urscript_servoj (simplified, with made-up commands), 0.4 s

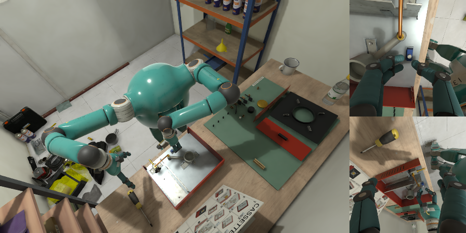R joints 135 113 -85 119 -55 94 51, 364 -333 201, 7 25 -96, -98 20 -1, 126, tips 0 -75 145, 12 74 147, -12 74 147. L joints 134 27 -83 108 -72 78 -61, 321 -97 71, 2 0 -100, -98 -20 -2, 15, tips 0 16 144, 12 -15 146, -12 -17 146. Torso joints 411. Base. Camera 727 -192 972, -52 18 -83, 51 85 -13
right: servoj([2.3605, 1.9780, -1.4914, 2.0824, -0.9535, 1.6379, 0.8814])
right: rq_move(0)
right: set_thumb([0.000, -0.075, 0.145])
right: set_index([0.012, 0.074, 0.147])
right: set_middle([-0.012, 0.074, 0.147])
left: servoj([2.3324, 0.4687, -1.4512, 1.8818, -1.2579, 1.3676, -1.0646])
left: rq_move(224)
left: set_thumb([0.000, 0.016, 0.144])
left: set_index([0.012, -0.015, 0.146])
left: set_middle([-0.012, -0.017, 0.146])
set_torso([0.411])
set_base([0.000, 0.000, 0.0000])

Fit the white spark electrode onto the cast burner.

right: servoj([2.3623, 1.9782, -1.4897, 2.0824, -0.9528, 1.6397, 0.8827])
right: set_thumb([0.000, -0.076, 0.145])
right: set_index([0.012, 0.074, 0.146])
right: set_middle([-0.012, 0.074, 0.146])
left: servoj([2.3276, 0.7204, -1.4157, 2.0119, -1.1947, 1.4320, -1.1811])
left: rq_move(220)
left: set_thumb([0.000, 0.018, 0.145])
left: set_index([0.012, -0.017, 0.147])
left: set_middle([-0.012, -0.017, 0.147])
set_base([0.000, 0.000, 0.0001])
